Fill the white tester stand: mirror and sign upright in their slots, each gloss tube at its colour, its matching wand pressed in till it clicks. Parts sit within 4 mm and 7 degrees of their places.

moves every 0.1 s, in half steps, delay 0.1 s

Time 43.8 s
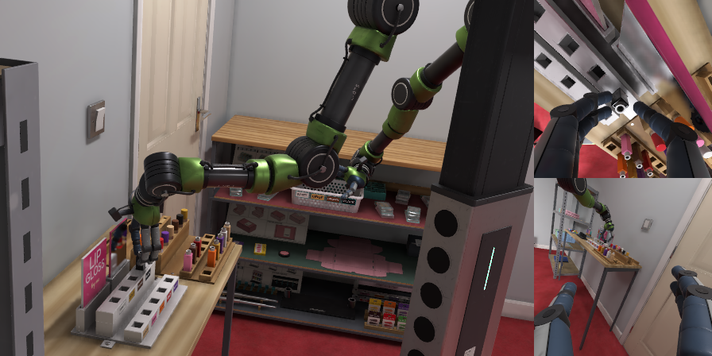C518 R571650712423499436443457570126t500425646i512574647m488574647e626573716 L447656560495600505443494582028t500523645i512477647m488477647e539596575

L505468495
L512456502
L525454517
L542468540498500498500
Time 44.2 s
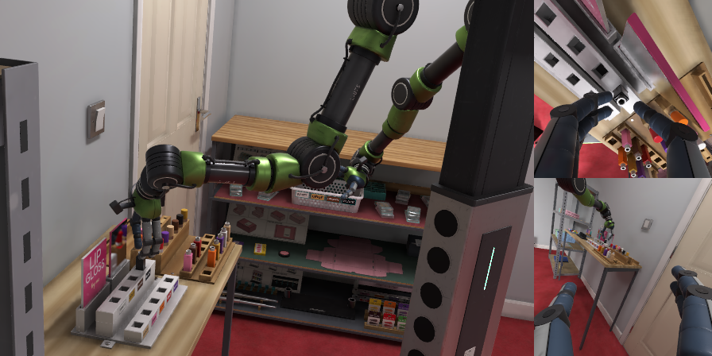C518 R571650712423499436443457570126t500425646i512574647m488574647e626573716 L448651560495600505443494582029t500523645i512477647m488477647e540596576

L560484562497500496500
L570498579495500495500
L575506586495500495500
L573514584495500495500
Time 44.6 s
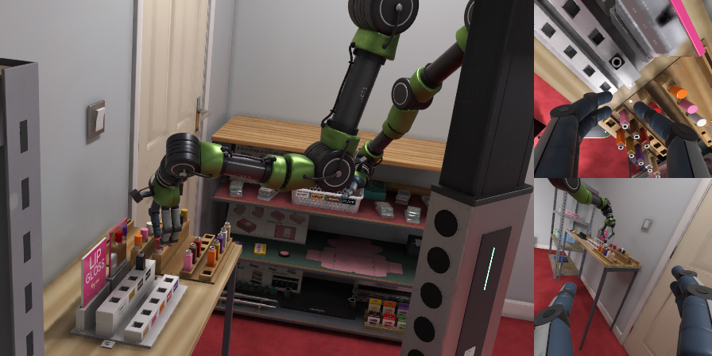C518 R571650712423499436443457570126t500425646i512574647m488574647e626573716 L458648571497600502443497582029t500523645i512477647m488477647e550599581

L568524579
L553532561
L534540536500500498500
L516536516
